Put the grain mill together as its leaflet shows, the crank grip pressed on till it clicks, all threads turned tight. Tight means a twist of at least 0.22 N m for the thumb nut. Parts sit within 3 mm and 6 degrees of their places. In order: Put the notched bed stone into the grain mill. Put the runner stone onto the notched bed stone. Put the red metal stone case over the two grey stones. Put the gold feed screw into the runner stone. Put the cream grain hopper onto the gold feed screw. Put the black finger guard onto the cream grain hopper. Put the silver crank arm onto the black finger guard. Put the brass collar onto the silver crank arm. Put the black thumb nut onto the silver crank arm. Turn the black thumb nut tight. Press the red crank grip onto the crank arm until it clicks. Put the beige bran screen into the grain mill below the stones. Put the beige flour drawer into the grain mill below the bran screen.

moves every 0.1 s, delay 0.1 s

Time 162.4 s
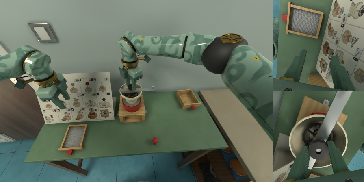C547 R494599353500600499572499431034e554535314 L419603328500600500494500600044e375539271

hold
hold
R500499500500509500500
R500499500500517500500
R500499500500514500500
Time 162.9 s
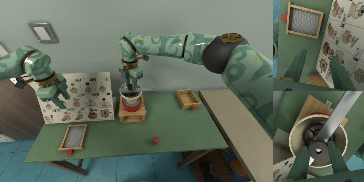C547 R494599353500600499571500430034e554535314 L419603328500600500494500600044e375539271

R500499500500507500500
hold
hold
hold
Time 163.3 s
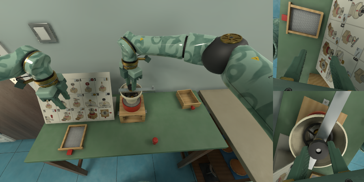C547 R494599353500600499563500422034e554535315 L419603328500600500494500600044e375539271

hold
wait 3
R500499500500510500500
R500499500500518500500
R500499500500516500500
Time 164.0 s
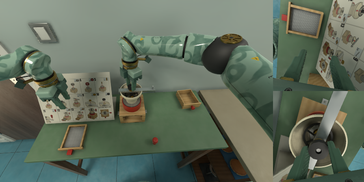C547 R494599353500600499556500417034e554535315 L419603328500600500494500600044e375539271

hold
hold
hold
R499499500500502499525
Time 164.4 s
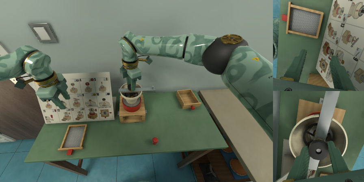C547 R494599353499600499549500413034e555535315 L419603328500600500494500600044e375539271

hold
hold
hold
R501493499
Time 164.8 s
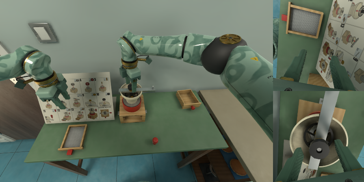C547 R494599353500600499547499412059e554535314 L419603328500600500494500600044e375539271

R501481499
R506475490
R516478474500499500500
R525490460500498500500
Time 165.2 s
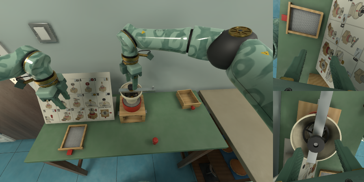C547 R495592350500600500547500412059e556531314 L419603328500600500494500600044e375539271

R529506452500498500500
R529522451499498500500
R527533454499498500500
R524541459499498500500
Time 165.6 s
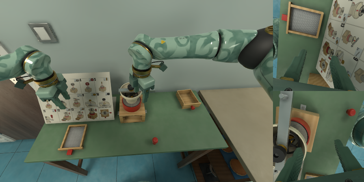C547 R507597332500600501550501413059e574530313 L419603328500600500494500600044e375539271

R522546463499498500500
R520548465
R519549466499499500500
R518548468499498500500
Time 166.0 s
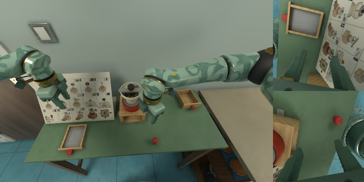C547 R516616317500600500552500414059e584541311 L419603328500600500494500600044e375539271

R517547469
R515539474500499500500
R511528481
R507517488
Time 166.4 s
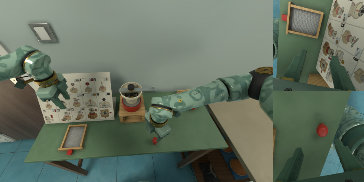C547 R522635306500600500553500415059e589553308 L419603328500600500494500600044e375539271

hold
hold
hold
R504510503500499500497
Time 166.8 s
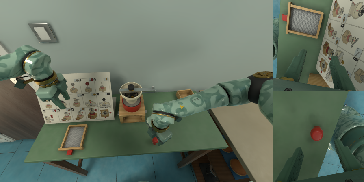C547 R523638304500600500553500415059e591556307 L419603328500600500494500600044e375539271

R508520505
R508528503500499500500
R504529501
R501525500
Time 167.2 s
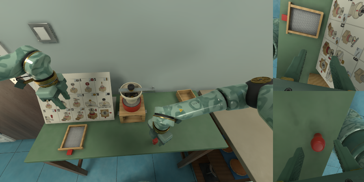C547 R526647305500600500555499416056e591560305 L419603328500600500494500600044e375539271

R500517500
R500508500
hold
hold
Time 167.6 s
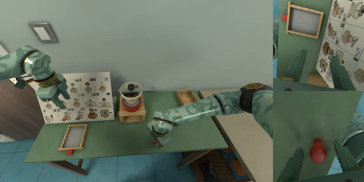C547 R526653305500600500555500416056e590565304 L419603328500600500494500600044e375539271

hold
R500500500500500500460
R500500500500500500460
R500500499500500500460
R500499499500500500490
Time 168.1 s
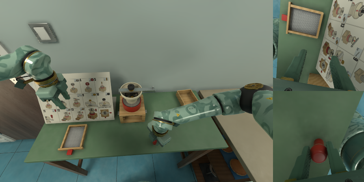C547 R526653306500600500555500416029e590565304 L419603328500600500494500600044e375539271

R500499499500500500490e499497502
R500499500500500500490
R500493500
R500480501
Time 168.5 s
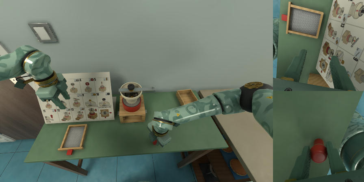C547 R526652305500600500555500416029e590564305 L419602328500600500494500600044e375539271

R500466508
R499456520
R497452532500499500500
R497450538
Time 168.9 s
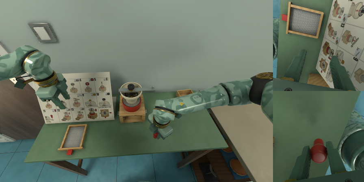C547 R526638311500600500555500416029e592557306 L419602328500600500494500600044e375539271

R497449541e497464506
R497450541
R496449542
R496451540
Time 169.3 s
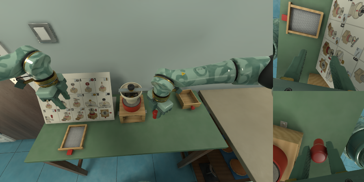C547 R524616328500600500555500417029e592542309 L419603328500600500494500600044e375539271

R497451540
R497452539
R497458533
R498470524
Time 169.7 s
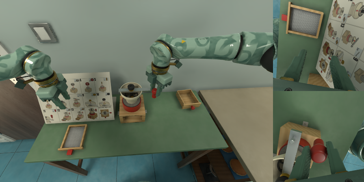C547 R523596344499600499555500417029e587531310 L419603328500600500494500600044e375539271

R499482515
R500493506
hold
R500500499501500500500
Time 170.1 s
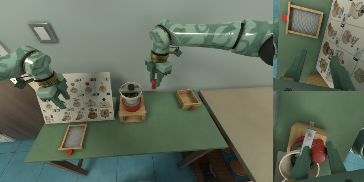C547 R522589349499600499555500417029e583527311 L419603328500600500494500600044e375539271

hold
hold
R500500507
R500502513500500499500
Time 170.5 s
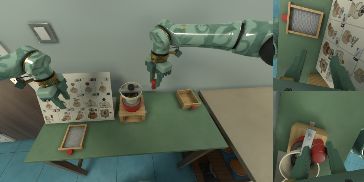C547 R522589349499600500555500417029e583527311 L419603328500600500494500600044e375539271

R500504514
R500505510
R500504505
hold
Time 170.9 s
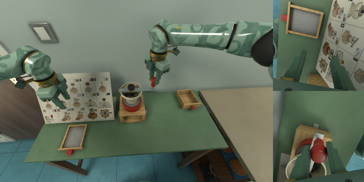C547 R522591354500600500555500417029e580527311 L419603328500600500494500600044e375539271

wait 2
R500500499
R500502499
R500505499
R500506499
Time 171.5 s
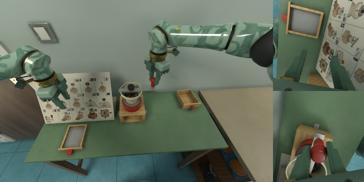C547 R522592355500600500555500417029e580528312 L419603328500600500494500600044e375539271

R500505500
R500505500
R500505499
R500505499
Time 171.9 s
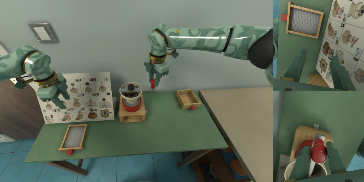C547 R522594355500600500555500417029e580530312 L419603328500600500494500600044e375539271

R500505499
R500505500
R500505500
R500505499
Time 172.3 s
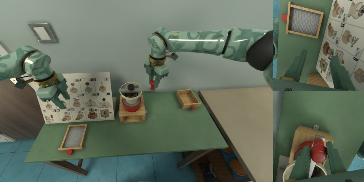C547 R522597355500600500555500417029e580531312 L419603328500600500494500600044e375539271

R500500500
hold
R500500500
hold
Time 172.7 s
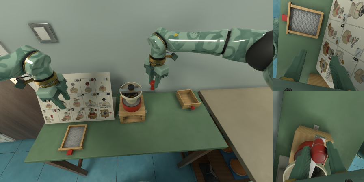C547 R522597355500600500555500417029e580531312 L419603328500600500494500600044e375539271

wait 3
R500501499
R500503499
R500505499
R500506499
R500508499
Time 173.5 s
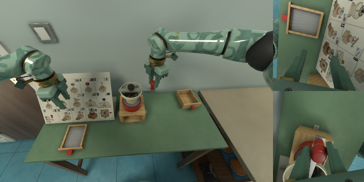C547 R522597355500600501555500417029e580531312 L419603328500600500494500600044e375539272

R500510499
R500512499
R500513499
hold
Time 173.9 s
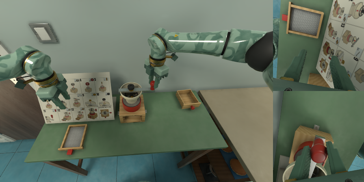C547 R522597355500600501555501417029e580531313 L419603328500600500494500600044e375539272

hold
R500510499
R500507499
R499504499
R499501500
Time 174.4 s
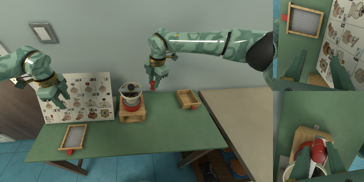C547 R522597355500600501555501417029e580531312 L419603328500600500494500600044e375539272

R499500500
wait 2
R499499499
R499497499
hold
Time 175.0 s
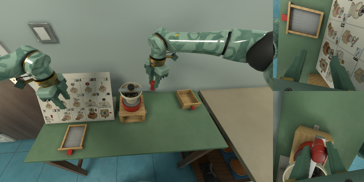C547 R522597355500600501555500417029e580531312 L419603328500600500494500600044e375539271

hold
hold
R499498499 L512499503500500497513
L526497508500500494500
L541496514501500490500
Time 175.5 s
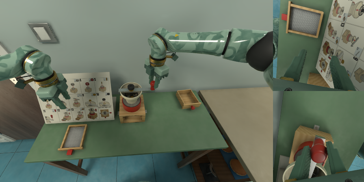C547 R522597355500600501555500417029e580531312 L420602328501600500494500600053e375539272

L551495517501500487500
L557495519501500485500
L559494519501500484500
L559493519502500484500
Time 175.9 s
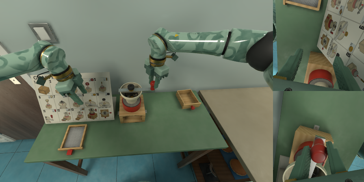C547 R522597355500600501555500417029e580531312 L440601335518598501494501600057e382542281

L559493519502500484500
L560493520501500484500
L560493520501500484500
L557493519502500485500
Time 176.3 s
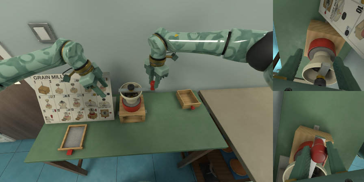C547 R522597355500600501555500417029e580531312 L465598344539592502494501600057e394548291

L554493518502500486500
L541494514502500489500
L529496509501500492500
L514497505501499495500
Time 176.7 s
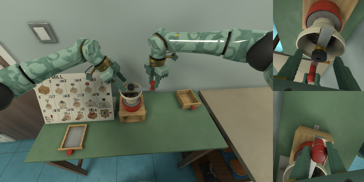C547 R522597354500600501555500417029e580531312 L487596351555583503495500600057e406553297

hold
hold
hold
R500499499500500500500
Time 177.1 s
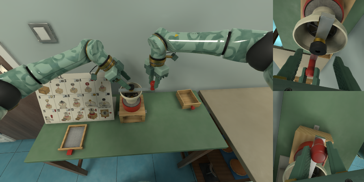C547 R522597355500600501555500417029e580531312 L490595353559581504494500600057e409554298

hold
hold
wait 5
R500499499500500500526 L500499499500500500488
hold
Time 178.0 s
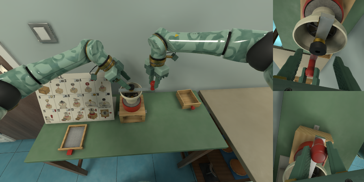C547 R522597355500600501555501417029e580531312 L490595353559581504494500600057e409554298

hold
hold
hold
R500492500499500500500
R500479500
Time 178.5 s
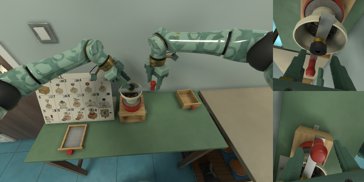C547 R522597354500600501555500417055e580531312 L490595353559581504494500600045e409554298

R509474495497499504500 L495500495500503502500
R524478488493497510500 L487500487500508504500
R537490482489496515500 L477501478500514508500
R542503479487496517500 L467501470501520511500
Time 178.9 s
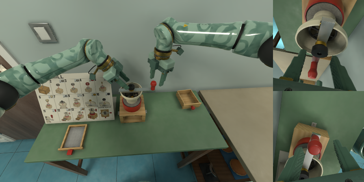C547 R527588352494600495557500418055e587528310 L488595350557582501499500600045e408553298

R543516478486496517500 L460501466502523512500
R541523478486497517500 L457502465503524513500
R539529479487497516500 L456506464503525513500
R538533480488497515500 L457510465504525513500
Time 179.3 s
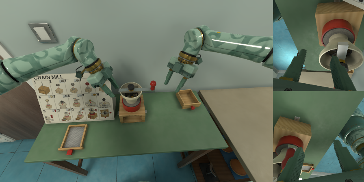C547 R544593344471593476562499421055e605536301 L473596337541591489529499596045e398546294

R536535481488496513500 L458515467505524512500
R534535482489497512500 L459520468506524511500
R527529485491498510500 L460526469507523510500
R520521489493498508500 L462531471507522509500
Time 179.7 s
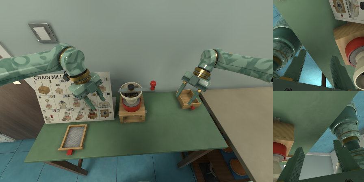C547 R559608336455579460566499425055e613546295 L455602324521597486560499580045e388542287

R512512494496498504500 L463535472507521509500
L464536473508521508500
R501500499500500500500 L465535474509520506500
L466535474509520505500
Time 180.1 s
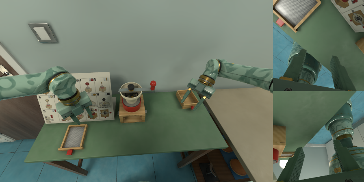C547 R565614333450573454567499426055e613550294 L440616312505600493582500558045e379544277

L467535474510520505500
L467535474510520505500
L468534475510520504500
L469533476510519502500
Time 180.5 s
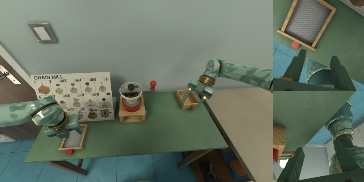C547 R565614333449573454567500426055e613550294 L426631301498600507595500531045e371547263

L474527479509516501500
L481520485506512501500
L490511491504507501500
L496504497
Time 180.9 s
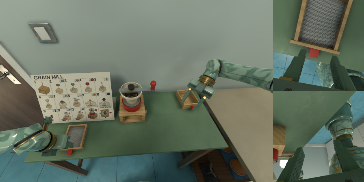C547 R565614333450573454567500426055e613550294 L415643293499598519600500508045e366550249

R500500500
hold
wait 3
L500500500
hold
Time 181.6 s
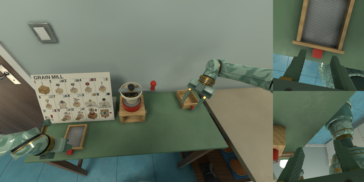C547 R565614333450573454567499426055e613550294 L414644292499598521600500506045e365550248

L500500500
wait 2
L501510497
L501521495
L501528495
L501529497
